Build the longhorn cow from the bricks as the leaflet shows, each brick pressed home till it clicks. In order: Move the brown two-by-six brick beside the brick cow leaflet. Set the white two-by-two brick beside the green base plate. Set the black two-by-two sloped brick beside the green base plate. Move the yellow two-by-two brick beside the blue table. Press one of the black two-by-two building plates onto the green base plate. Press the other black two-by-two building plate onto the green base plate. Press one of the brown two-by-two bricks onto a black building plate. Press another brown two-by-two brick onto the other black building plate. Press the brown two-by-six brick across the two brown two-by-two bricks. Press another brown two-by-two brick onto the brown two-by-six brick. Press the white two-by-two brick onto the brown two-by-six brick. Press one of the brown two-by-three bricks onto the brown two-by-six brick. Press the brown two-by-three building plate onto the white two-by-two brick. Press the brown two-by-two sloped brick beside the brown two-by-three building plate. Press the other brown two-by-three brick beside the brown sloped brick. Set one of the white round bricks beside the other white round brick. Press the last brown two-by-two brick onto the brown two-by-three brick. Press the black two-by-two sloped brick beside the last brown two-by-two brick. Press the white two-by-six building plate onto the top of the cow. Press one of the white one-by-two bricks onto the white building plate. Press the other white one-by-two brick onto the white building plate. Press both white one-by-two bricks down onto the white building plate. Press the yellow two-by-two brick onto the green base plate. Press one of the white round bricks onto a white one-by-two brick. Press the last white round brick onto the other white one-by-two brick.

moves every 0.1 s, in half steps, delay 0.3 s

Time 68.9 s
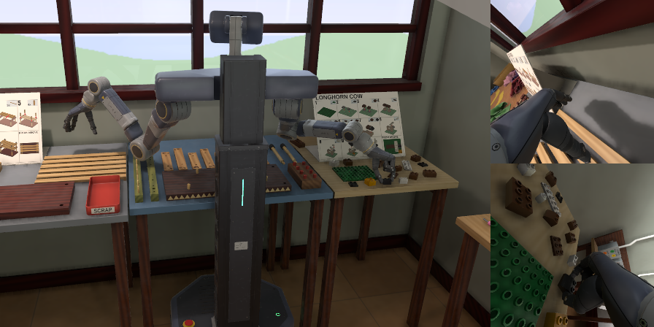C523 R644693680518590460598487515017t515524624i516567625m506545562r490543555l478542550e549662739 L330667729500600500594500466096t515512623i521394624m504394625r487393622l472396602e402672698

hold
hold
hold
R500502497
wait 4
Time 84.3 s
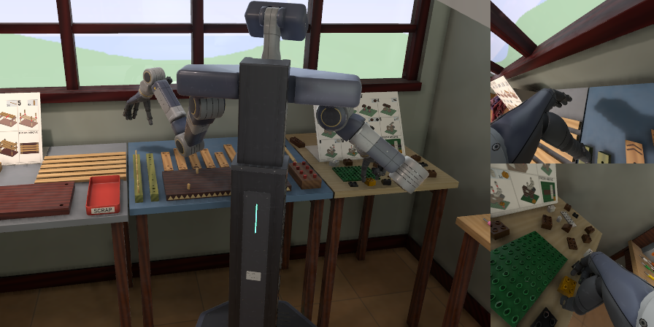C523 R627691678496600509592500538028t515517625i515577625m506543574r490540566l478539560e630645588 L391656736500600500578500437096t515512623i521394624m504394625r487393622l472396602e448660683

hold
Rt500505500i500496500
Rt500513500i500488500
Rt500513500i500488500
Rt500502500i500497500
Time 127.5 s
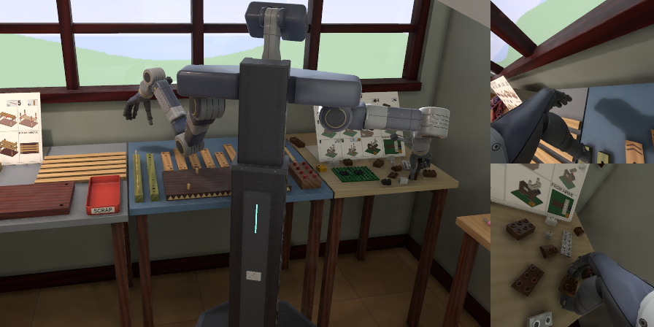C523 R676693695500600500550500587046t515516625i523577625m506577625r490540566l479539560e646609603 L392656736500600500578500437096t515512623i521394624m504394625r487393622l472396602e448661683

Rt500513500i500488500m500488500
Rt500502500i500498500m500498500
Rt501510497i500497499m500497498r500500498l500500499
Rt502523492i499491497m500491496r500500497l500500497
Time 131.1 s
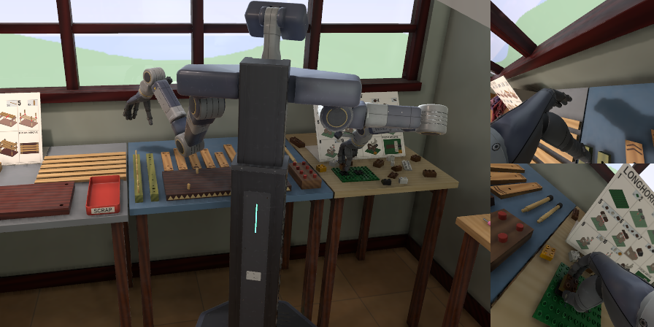C523 R605687699498600501480499598025t516527624i523568625m507568625r490543556l478542551e647608609 L391656736500600500578500437096t515512623i521394624m504394625r487393622l472396602e448660683

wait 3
R499502493
R501506489502498499500
R501506492
R501504494
R500504497
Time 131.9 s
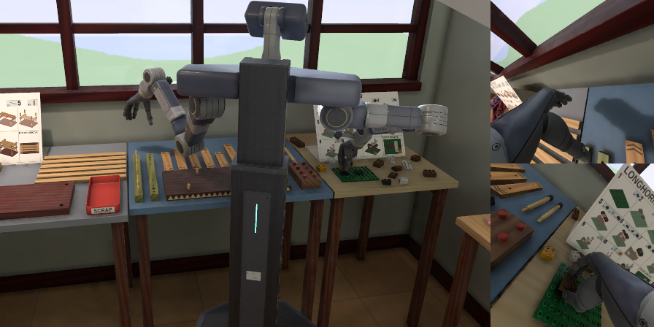C523 R605687698498600501480499598025t516527624i523568625m507568625r490543556l478542551e647608607 L391656736500600500578500437096t515512623i521394624m504394625r487393622l472396602e448660683

R499504498e501498507
R499504498
R500504497
R500506497
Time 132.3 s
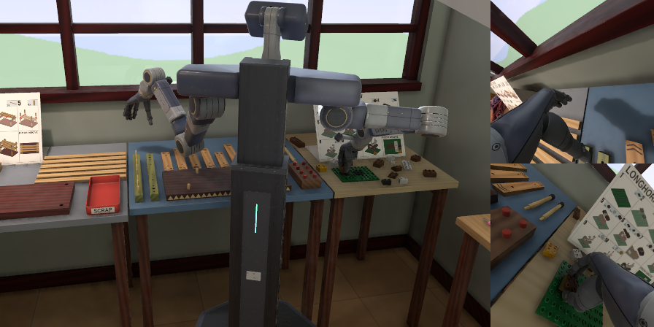C523 R605688697499600501480499598025t516527624i523568625m507568625r490543556l478542551e647609607 L391656736500600500578500437096t515512623i521394624m504394625r487393622l472396602e448660682

R499512498
R500516497
R502518499
Rt503535485i499482494
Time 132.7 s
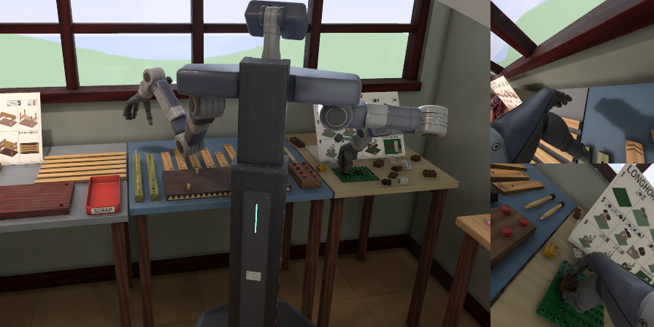C523 R605689697499600502480498598025t516527624i523568625m507568625r490543556l478542551e647609607 L391656736500600500578500437096t515512623i521394624m504394625r487393622l472396602e448660682

R500514497
hold
hold
hold
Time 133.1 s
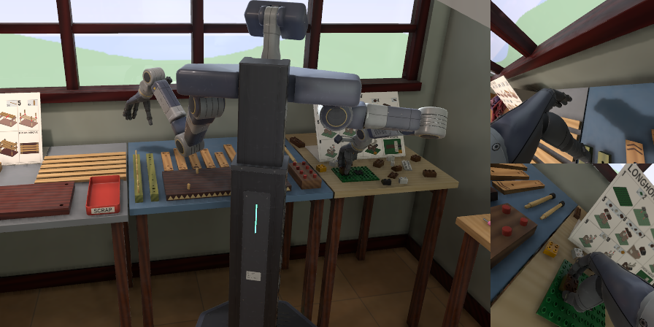C523 R605690697499600502480498598025t516527624i524567625m507567624r490543556l478542551e647610608 L391656736500600500578500437096t515512623i521394624m504394625r487393622l472396602e448660682

R500506497499500498500
R500500497t502528490i498487496m499488495
Rt501510498i499495499m500495499
Rt500499500i500501500m500501500
Rt500498500i500502500m500502500
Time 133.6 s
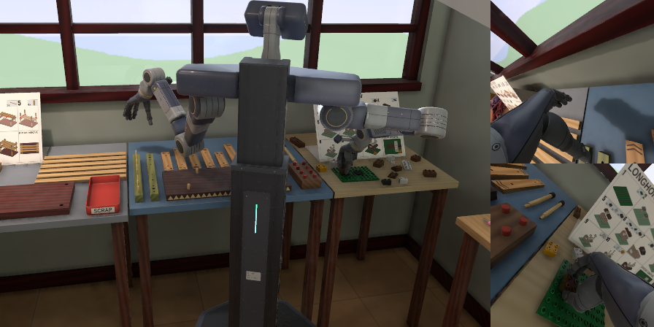C523 R605690697499600501480499598025t516527624i524568625m507567625r490543556l478542551e647610608 L391656736500600500578500437096t515512623i521394624m504394625r487393622l472396602e448660682

Rt500497500i500503500m500503500
Rt500496500i500504500m500504500
Rt500493500i500506500m500506500r500498504l500499501
Rt499495500i500503500m500503500r500499504l500498505
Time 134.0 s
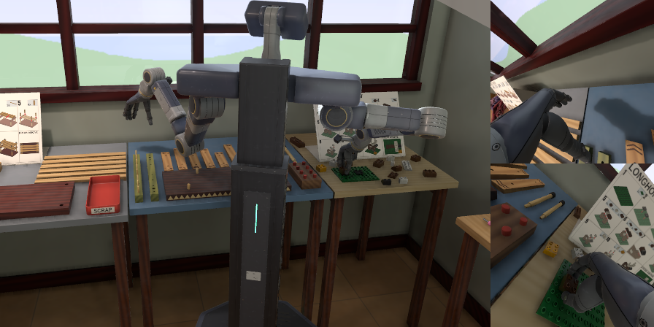C523 R605690697499600501480499598031t516524624i524570625m507570625r490543556l478542551e647610608 L391656736500600500578500437096t515512623i521394624m504394625r487393622l472396602e448660682

Rt499498500r500498507l500499504
R499498498m499500500l500499503
R499496498r500500503l500500502
R499482498i499500500r500500502
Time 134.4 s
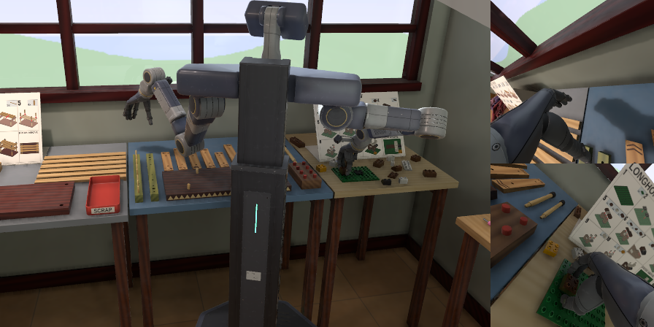C523 R605690697499600501480499598041t515519624i524575625m507575625r490541561l478540555e647610607 L391656736500600500578500437096t515512623i521394624m504394625r487393622l472396602e448660682

R500468497r500500502l501500502
R500458497
R500452500r500500502l500500502
R499460498l500500502
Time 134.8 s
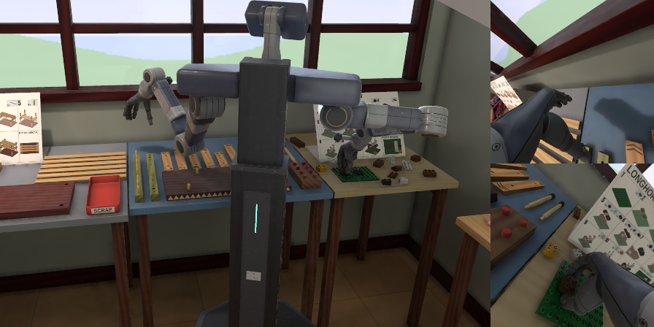C523 R605687697500600501480499598041t515519624i524575625m506575625r490541564l478540557e647607607 L391656736500600500578500437096t515512623i521394624m504394625r487393622l472396602e448660682

R499472498e498472501
R499486498e500480503
hold
hold
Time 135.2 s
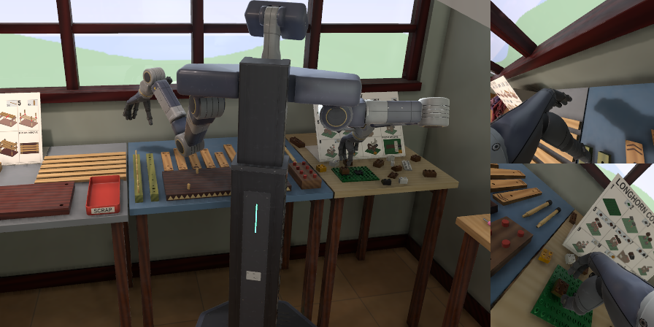C523 R605678697500600501480499598041t515519624i523575625m506575625r490541566l478540559e647600607 L391656736500600500578500437096t515512623i521394624m504394625r487393622l472396602e448660682

hold
R502498499
Rt500499500i500501501m500499500
Rt500493501i499509502m499491496
Rt500482501i496520501m499476479
Rt500474499i493526498m500471460
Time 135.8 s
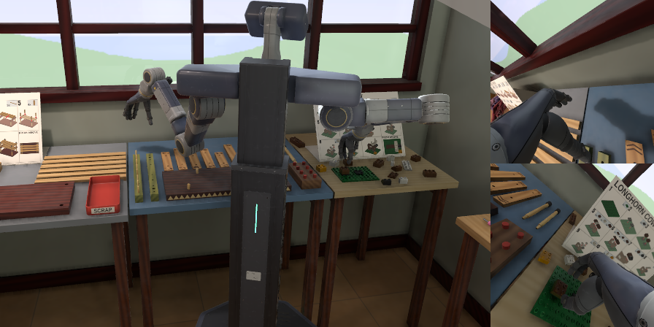C523 R605678697499600501480499598041t515519624i523575625m506575625r490541566l478540560e646598607 L391656736500600500578500437096t515512623i521394624m504394625r487393622l472396602e448660683

Rt500476498i494521497m501480460
Ri495511497m501493477
Ri498503499m501498491
Rm500500495
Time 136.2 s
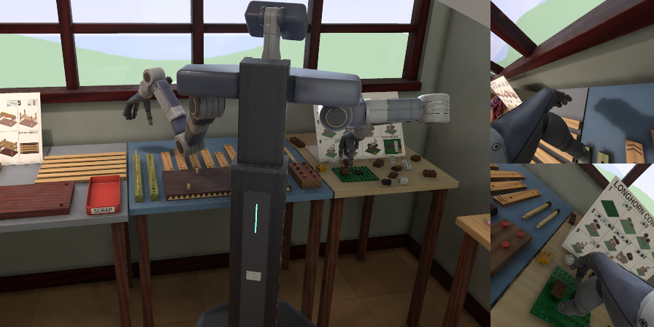C523 R605678697499600501480499598060t515498625i518599626m505546593r490541566l478540560e646598607 L391656736500600500578500437096t515512623i521394624m504394625r487393622l472396602e448660683

Rm500501495
R501500504t500502501i500498501
R504504515
R506506521t500505501i500499500
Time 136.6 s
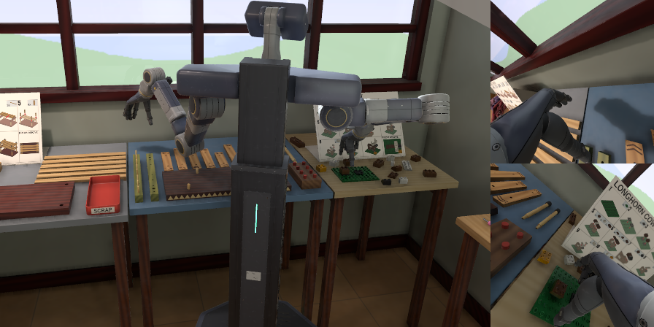C523 R605678697499600501480499598071t515488623i515605624m506543576r490541566l478540560e646598607 L391656736500600500578500437096t515512623i521394624m504394625r487393622l472396602e448660683

R507506522t500513503i500491502m500500499r500500498l501500499
R507504522t500505501i500495501m500499500r500499500l500499500
R507504522t500507502i500490502m500500499r500500499
R509504521t501514502i501483502m500500497r500500497l500500498
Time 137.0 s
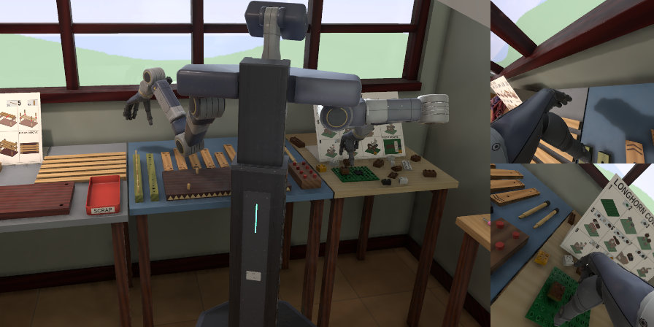C523 R606679701499600501480499598067t515491624i515603625m506544574r490541566l478540560e647600611 L391656736500600500578500437096t515512623i521394624m504394625r487393622l472396602e448660683

R507504522500498500500t500499499i500499499m500500501r499500500l501500500
R507504522i500503499r500500501
R507506522500500500500t500492497m500500502r500500502
R507506522t500500499i500499499e500502526
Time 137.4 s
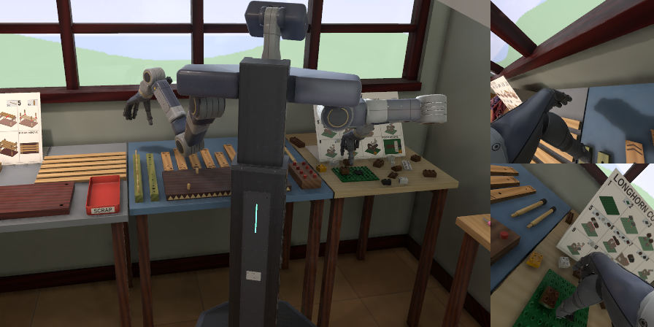C523 R608680706499600501480499598045t515505627i516587627m506544572r490540564l478539558e647601615 L391656736500600500578500437096t515512623i521394624m504394625r487393622l472396602e448660683

R507504522t500504500
R509504521t500505500i500497500
R507504522t500505500i500497500
R507504522t500504500i500495500
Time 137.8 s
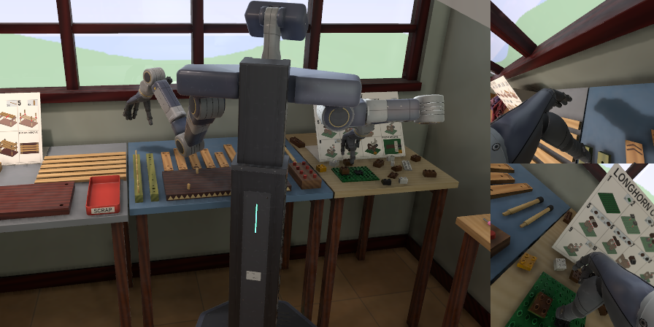C523 R610681712499600500479499598053t515499624i516591626m506543574r490540566l479539559e647602620 L391656736500600500578500437096t515512623i521394624m504394625r487393622l472396602e448660683

R507506522500498500500t500504500
R507506522t500504500i500495500
R507504522t500504500
R507504522t500504500i500495500e497502522
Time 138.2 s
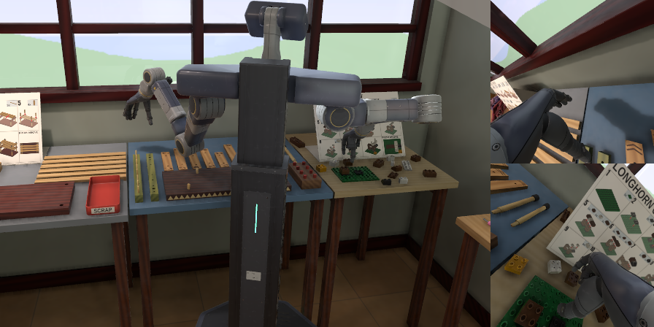C523 R612682717499600501479499598045t515505624i516587625m506543574r490540566l479539559e647604625 L391656736500600500578500437096t515512623i521394624m504394625r487393622l472396602e448660683

R507504522499500498500t500504500
R506504521t500504500i500495500
R506504518t500504500
R506502513t500503500
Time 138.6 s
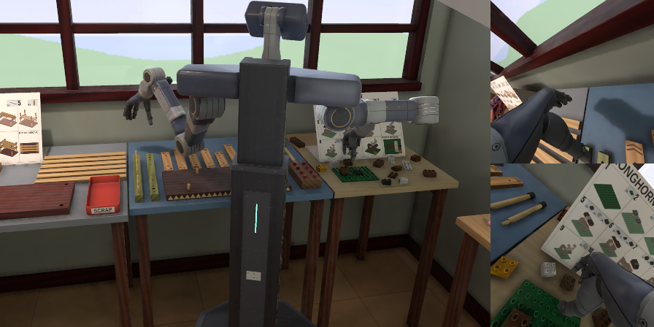C523 R613684723499600500478500598038t515509624i516581625m506543574r490540566l479539559e647605630 L391656736500600500578500437096t515512623i521394624m504394625r487393622l472396602e448660683

Rt500504500i499499500
R500498500t500506499i500493499m500500499r500500499l500500499
Rt500502500i499500500m500501500r500500501l500501500
Ri500502500m500500501
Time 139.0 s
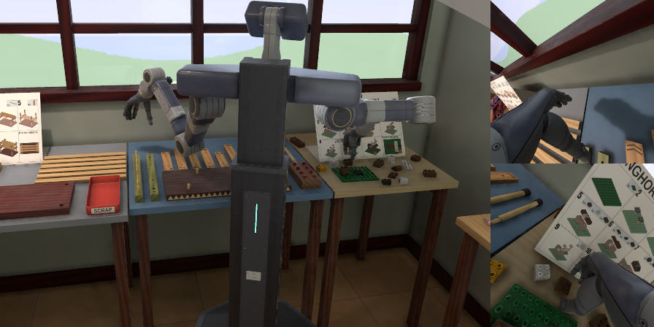C523 R615685726500600500478500598032t515514624i516578625m506543574r490540566l479539559e646607632 L391656736500600500578500437096t515512623i521394624m504394625r487393622l472396602e448660683

Rm500500501r500500501l500500501
Ri500501500
hold
hold
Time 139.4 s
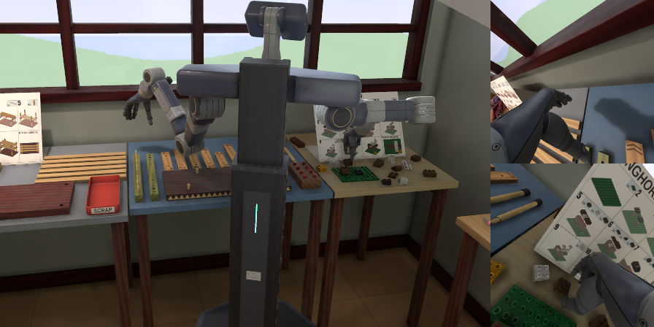C523 R615685726500600500478500598029t515517624i515577625m506544575r490540567l479540559e646607632 L391656736500600500578500437096t515512623i521394624m504394625r487393622l472396602e448660683

R500512500
R498524501502498499500
R498526501
R500522500
R499520498
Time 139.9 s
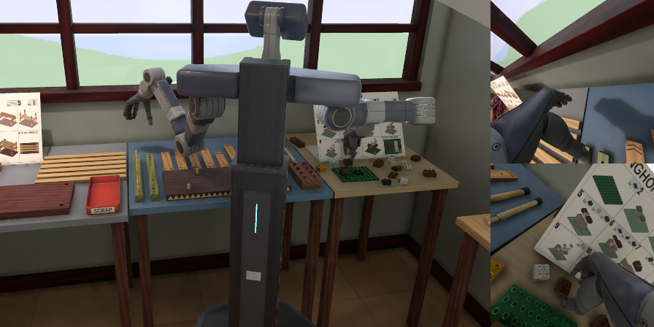C523 R615687727500600500478500597029t515516624i515578625m506544575r490540567l479539560e646609633 L391656736500600500578500437096t515512623i521394624m504394625r487393622l472396602e448660683

R500518497
R500510497
hold
hold
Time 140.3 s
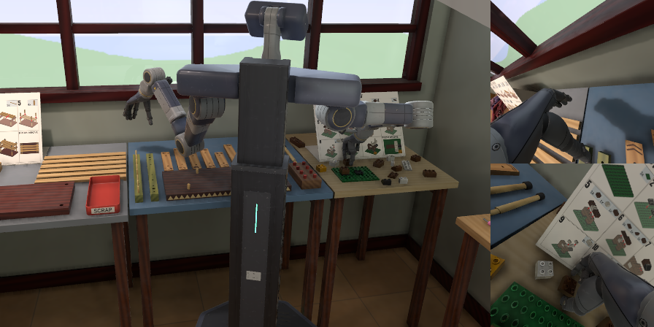C523 R615692727500600500477500597029t515516624i515578625m506544575r490540567l479539560e646612633 L391656736500600500578500437096t515512623i521394624m504394625r487393622l472396602e448660683

Rt500509500i500492500
Rt500512500i500488500
Rt500512500i500488500
Rt500502499i500497499r500500499
Rt501510497i502490497m500500498r500500498l500500498
